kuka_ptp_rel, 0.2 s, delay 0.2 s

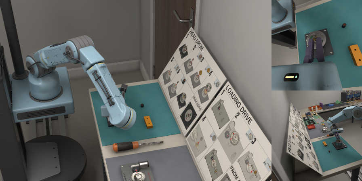R joints 60 52 -8 73 -28 150 -38, 356 -397 879, 10 89 -45, 99 -11 0, 8. Torso joints 382. Base. Camera 118 -1781 2006, 17 78 -60, 97 -23 -2

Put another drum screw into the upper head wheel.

PTP_REL {A1 -0.41, A2 0.20, A3 -0.73, A4 0.52, A5 1.43, A6 -1.27, A7 -0.06}
GRIP(0.0)
